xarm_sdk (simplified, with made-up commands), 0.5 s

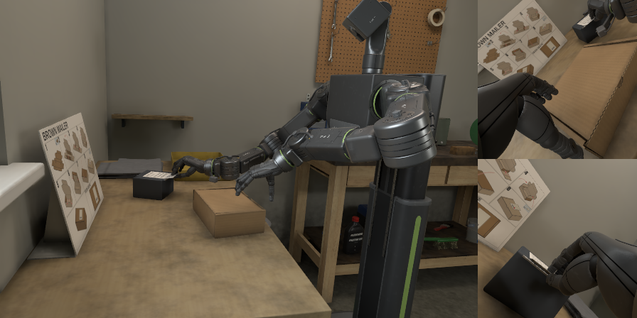R 653 -213 884, 71 -29 -64, 60 -23 77, 0, tips 13 33 103, 17 45 106, 4 46 105, -11 43 102, -23 41 92. L 442 114 915, 12 -13 -98, -93 32 -16, 81, tips 13 7 104, 18 -86 105, 3 -87 105, -11 -87 102, -23 -85 87. Base. Camera 700 1028 1221, -21 -95 -21, -98 21 5
right.set_servo_cartesian([652.6, -212.8, 884.0, 130.0, 0.4, 68.2])
right.set_gripper_position(0)
right.move_thumb(13.1, 33.4, 103.3)
right.move_index(17.3, 45.2, 106.0)
right.move_middle(3.6, 45.8, 104.6)
right.move_ring(-11.0, 43.5, 102.3)
right.move_little(-22.9, 41.2, 91.6)
left.set_servo_cartesian([441.5, 114.1, 914.6, -171.0, -4.9, -109.7])
left.set_gripper_position(850)
left.move_thumb(12.6, 7.4, 103.9)
left.move_index(18.2, -86.2, 105.2)
left.move_middle(3.1, -86.7, 105.0)
left.move_ring(-10.6, -87.3, 102.4)
left.move_little(-22.8, -84.7, 87.5)
base.move(0.0, 0.0, 0.0)

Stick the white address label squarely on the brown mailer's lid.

right.set_servo_cartesian([641.7, -208.7, 923.2, 130.1, 0.3, 68.2])
right.move_thumb(13.2, 41.1, 100.5)
right.move_index(17.3, 35.2, 102.0)
right.move_middle(3.6, 43.0, 104.1)
right.move_ring(-9.9, 40.1, 101.0)
left.set_servo_cartesian([440.6, 114.2, 915.1, -171.0, -4.9, -109.7])
left.move_thumb(12.6, 7.7, 103.8)
left.move_index(18.1, -86.1, 104.4)
left.move_middle(3.2, -86.9, 104.9)
left.move_ring(-10.5, -87.5, 102.3)
left.move_little(-23.1, -85.8, 86.9)
base.move(-0.1, 0.0, 0.0)
